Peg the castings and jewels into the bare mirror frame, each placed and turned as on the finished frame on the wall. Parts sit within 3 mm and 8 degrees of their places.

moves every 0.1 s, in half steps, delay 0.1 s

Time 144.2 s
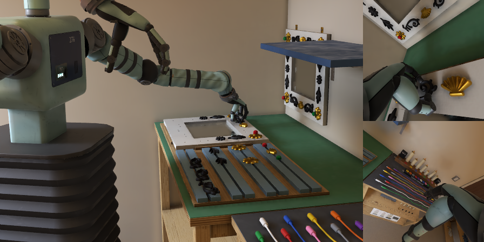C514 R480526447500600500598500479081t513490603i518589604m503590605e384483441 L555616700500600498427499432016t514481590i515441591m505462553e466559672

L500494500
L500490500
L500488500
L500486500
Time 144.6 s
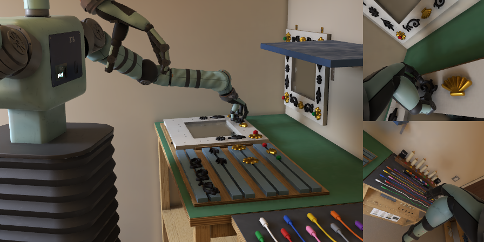C514 R480526448500600500598500479081t513490603i518589604m503590605e384483441 L555616700500600498427499432016t514481590i515442592m505462553e465559673

hold
hold
hold
L498496500
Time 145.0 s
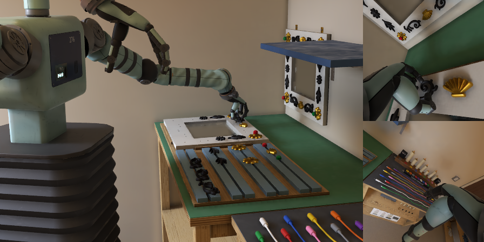C514 R480526447500600500598500479081t513490603i518589604m503590605e384483441 L555615700500600498427499432016t514480590i515442592m505462553e465559673

hold
L498496502496502501500
L499496506476506505500
L500496508460508508500
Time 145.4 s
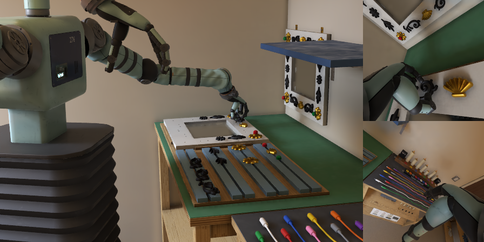C514 R480526448500600500598500479081t513490603i518589604m503590605e384483441 L555615701499600494426495433016t514480591i515442592m505462553e465558673

L499498504468506506500
hold
L498498498
hold
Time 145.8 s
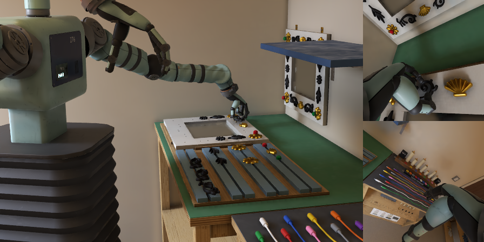C514 R480526448500600500598500479081t513490603i518589604m503590605e384483441 L555615701495597476424481438016t514480591i515442592m505462553e472554670

hold
hold
L498498500500502500500
hold
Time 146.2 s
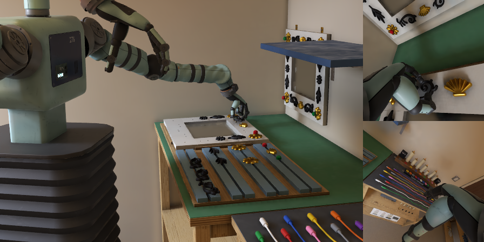C514 R480526448500600500598500479081t513490603i518589604m503590605e384483441 L555615701495597477424481438016t514480591i515442592m505462553e472554670

L498500500
L498502502
hold
hold
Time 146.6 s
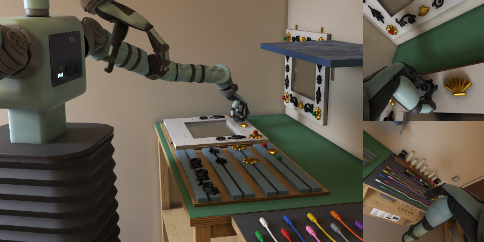C514 R480526447500600500598500479081t513490603i518589604m503590605e384483441 L555615701495597477424481438016t515480590i515441592m505462553e472554670

hold
L498502500
hold
hold
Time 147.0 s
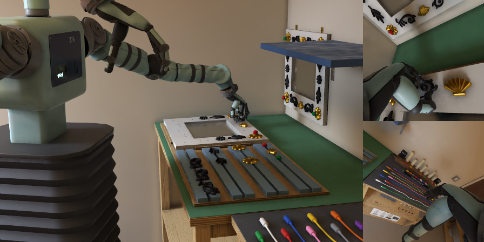C514 R480526447500600500598500479081t513490603i518589604m503590605e384483441 L555615701495597477424481438016t515480590i515441592m505462553e472554670

L498504502
hold
hold
hold
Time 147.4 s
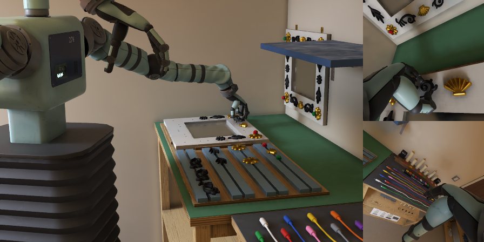C514 R480526447500600500598500479081t513490603i518589604m503590605e384483441 L555615701495597477424481438016t515480590i515441592m505462553e473554669

hold
L498504502
Lt501489496i501512495
hold
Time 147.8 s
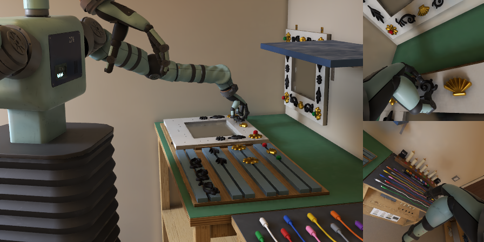C514 R480526447500600500598500479081t513490603i518589604m503590605e384483441 L555615701495597477424481438016t515480590i515441592m505462553e473554669

hold
L500500500500500500500
L500494502
L498492502
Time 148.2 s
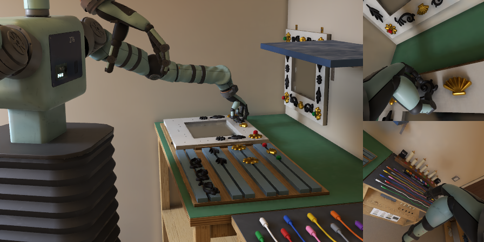C514 R480526448500600500598500479081t513490603i518589604m503590605e384483441 L555616701494597477424480438016t515480591i514442592m505462553e473554669

L498492500
hold
hold
hold
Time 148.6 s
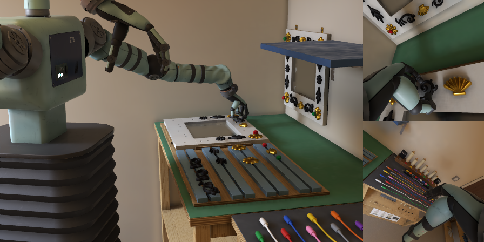C514 R480526448500600500598500479081t513490603i518589604m503590605e384483441 L555615701494597477424481438016t515480591i514442592m505462553e472554670

L500490502492504500500
L500488502485508501500
L498494500489506502500
L496498497
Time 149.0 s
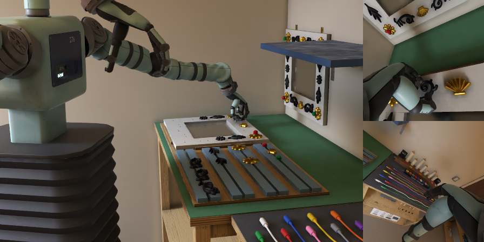C514 R480526448500600500598500479081t513490603i518589604m503590605e384483441 L555614701492595470422476443008t515475589i515447590m505462553e476551668

L496498499t500493498i501507498
Lt499497500i500503500
Lt499499502i500502501m500500501
Lt499502502i500501501
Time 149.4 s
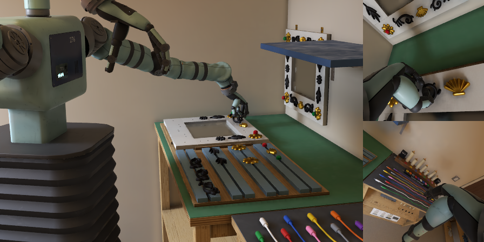C514 R480526448500600500598500479081t513490603i518589604m503590605e384483441 L555614701492595470422476443002t515470588i515449589m505462553e477551667

Lt499504502i500500501m500501503
L496498499t499503501m500501503
L496492499t500501501i500500501
L496488499t500503501i500497501m500500503
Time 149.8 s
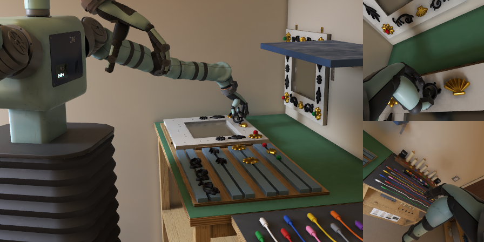C514 R480526448500600500598500479081t513490603i518589604m503590605e384483441 L555614701492595470422475443005t515474589i515449590m505463556e477551668

L496486499t500507502i499492501m500500504
L496482499t499510501i498489501m500500505
L498480498t499508501m500500504
L498482498t499505500i499495500
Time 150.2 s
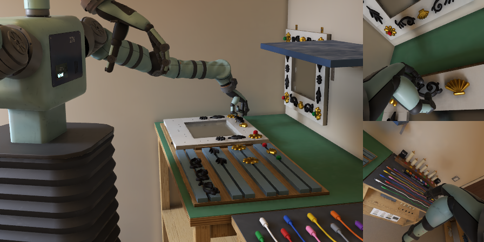C514 R480526448500600500598500479081t513490603i518589604m503590605e384483441 L555611701492595470422476443018t514482591i514439591m505464561e474551670

L498484500
hold
hold
hold
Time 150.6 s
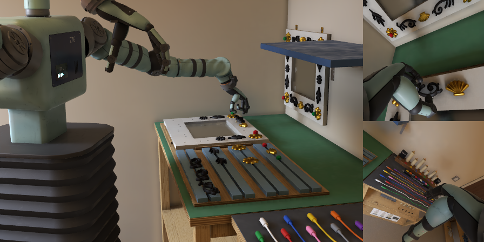C514 R480526448500600500598500479081t513490603i518589604m503590605e384483441 L555609701492595470422476443021t514484591i514437591m505464562e474551670

hold
hold
hold
hold
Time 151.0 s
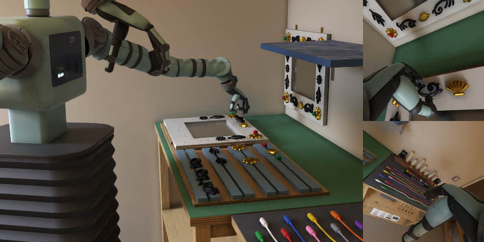C514 R480526448500600500598500479081t513490603i518589604m503590605e384483441 L555609701492595470422476443021t514484591i514437591m505464562e474551670

hold
hold
L498482500502506500500t500502499i500498500
L500470500508514502500
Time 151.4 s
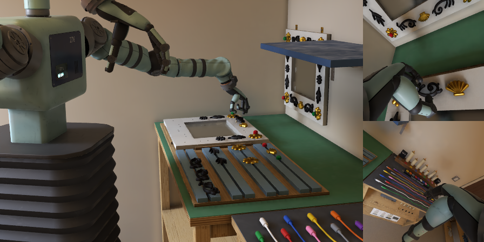C514 R480526448500600500598500479081t513490603i518589604m503590605e384483441 L555608701491595471421476444022t514485591i514437591m505464562e474551671

L502472500517532506500t500501500
L504484499527552508500
L506498499531558506500
L506512501530554502500
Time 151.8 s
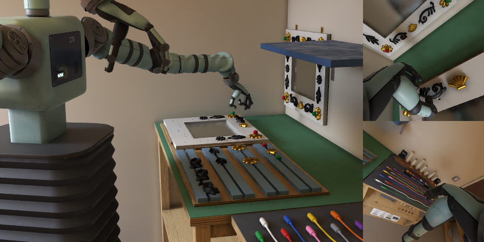C514 R480526448500600500598500479081t513490603i518589604m503590605e384483441 L556605702481598493407480470024t514486591i514435591m505464562e476548669

L502520500520536500500
L498522500508514500500
L498514500502504500500
hold
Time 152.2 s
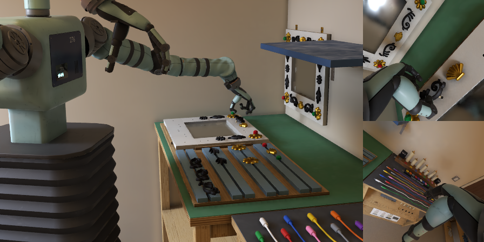C514 R480526448500600500598500479081t513490603i518589604m503590605e384483441 L557610702481598506403482484024t513486591i514435591m505463562e477550668

hold
hold
L496502501
L496508501
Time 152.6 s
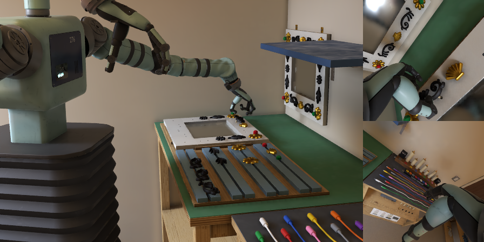C514 R480526448500600500598500479081t513490603i518589604m503590605e384483441 L557610702481598506403482484024t513486591i514435591m505463562e478549667

L494512501
L494514501
L494516501
L494514501
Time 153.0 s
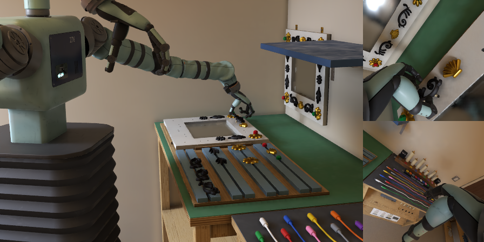C514 R480526448500600500598500479081t513490603i518589604m503590605e384483441 L556614702481598506403482484024t514486591i514435591m505463562e478550666

L496510499
L496508499
hold
hold
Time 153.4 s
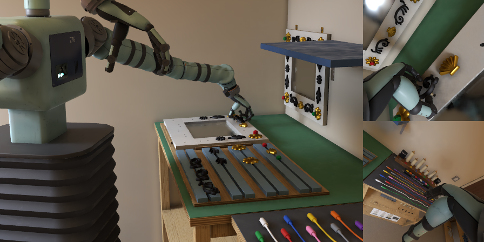C514 R480526448500600500598500479081t513490603i518589604m503590605e384483441 L556617703481598506403482484024t514486591i514435591m505463562e480550665

hold
Lt500495500i500505500
hold
Li500505500
Li501505500
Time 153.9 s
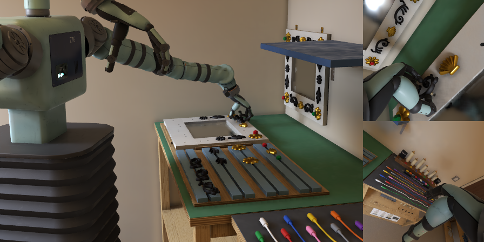C514 R480526448500600500598500479081t513490603i518589604m503590605e384483441 L556617703481598506403482484018t513482591i514439591m505464562e480550665

Lt500501499i500502499
Lt501497498i501505498m500500498
Lt501493498i501507497m500500497
Lt501492498
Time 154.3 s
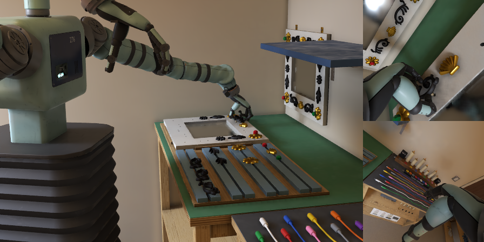C514 R480526448500600500598500479081t513490603i518589604m503590605e384483441 L556617703481598506403482484017t514482590i514442591m505463561e480550665

Lt500491498i501509497m500500497
L498494500
L498492500t501491498i502510497m500500497
L498490500
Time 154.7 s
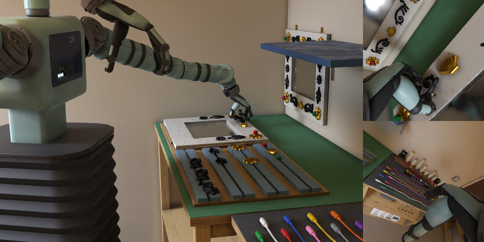C514 R480526448500600500598500479081t513490603i518589604m503590605e384483441 L556616703481598506403482484016t514481591i514441591m505463558e479550665

L496486499m500500497
L496482499
L496480499
L498478500m500499498
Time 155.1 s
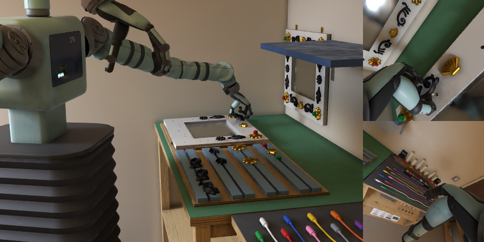C514 R480526448500600500598500479081t513490603i518589604m503590605e384483441 L555614703481598506403482484016t514481591i515442592m505463555e477551667

L498482498
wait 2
L498496500
hold
L498488502499496496500
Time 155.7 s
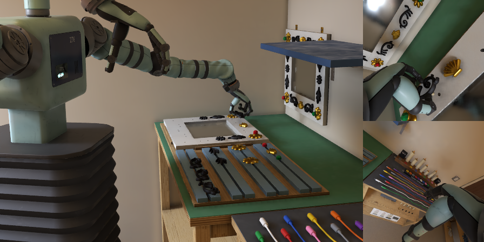C514 R480526448500600500598500479081t513490603i518589604m503590605e384483441 L556611703481598506403482484017t514481591i515442592m505462553e476551668

L496474501498488489500
L489478502500474478500
L485498505501458464500e417534548
L485518501501462465500
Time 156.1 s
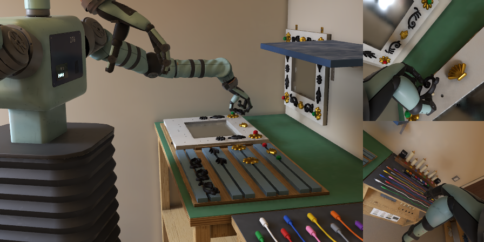C514 R480526448500600500598500479081t513490603i518589604m503590605e384483441 L555608703492600504405494469017t514481591i515442592m505462553e463556677

L490530498500480480500
L496528499
L500514500
L500500498500500500500
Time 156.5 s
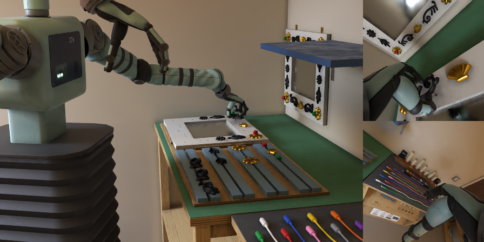C514 R480526448500600500598500479081t513490603i518589604m503590605e384484441 L554614703505600504410506457017t514481591i515442592m505462553e460559677

hold
hold
hold
hold
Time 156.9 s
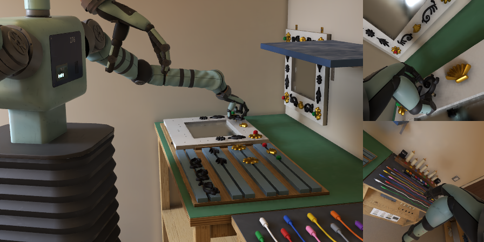C514 R480526448500600500598500479081t513490603i518589604m503590605e384483441 L554614703505600504410506457017t514481591i515442592m505462553e460559677

L498496502
hold
hold
hold
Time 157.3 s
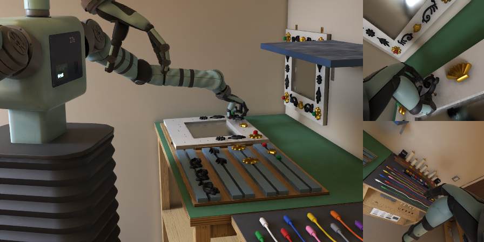C514 R480526448500600500598500479081t513490603i518589604m503590605e384484441 L554614703505600504410506457017t514481591i515442592m505462553e460559677

L498500500500498500500
L498502500502498500500
L498500498
L498498498
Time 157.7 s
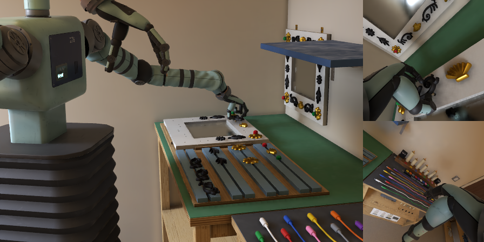C514 R480526448500600500598500479081t513490603i518589604m503590605e384483441 L554615703504600505410506456017t514481591i515442592m505462553e460560677

hold
hold
L498500500
L498502502
hold
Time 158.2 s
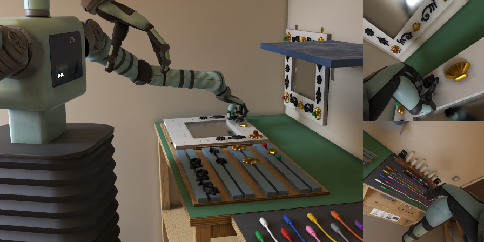C514 R480526448500600500598500479081t513490603i518589604m503590605e384483441 L554616703504600505410506456017t514481591i515442592m505462553e460560676

hold
hold
L498498500
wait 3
L498500500
L498502500
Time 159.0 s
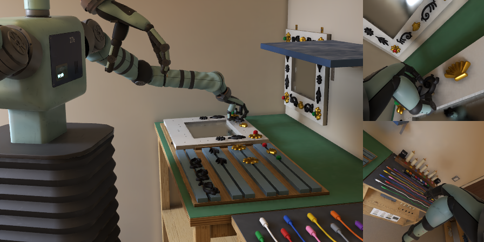C514 R480526448500600500598500479081t513490603i518589604m503590605e384483441 L554616703504600505410506456017t514481591i515442592m505462553e460560676

hold
hold
hold
L496500499
L496502499t501493498i501507497
